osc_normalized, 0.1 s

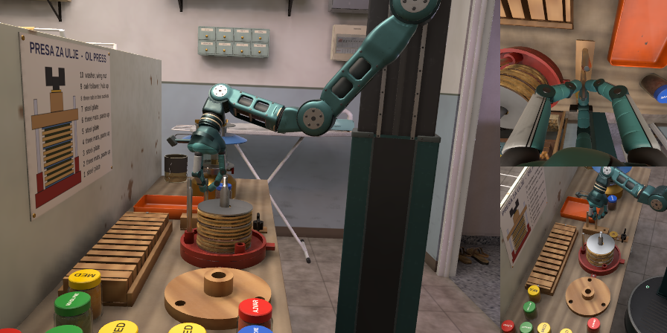R 123 -480 93, 0 0 -100, -98 20 0, 7, tips 0 -13 152, 10 6 153, -10 6 153. Base. Camera 1172 -85 374, -95 -25 -20, -26 96 4

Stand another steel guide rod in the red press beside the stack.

[0.000, 0.000, 0.000, 0.000, 0.000, 0.000, 0.57, 0.000, 0.039, -0.037, -0.036, -0.022, -0.061, 0.036, -0.022, -0.055, 0.000, 0.000, 0.000]
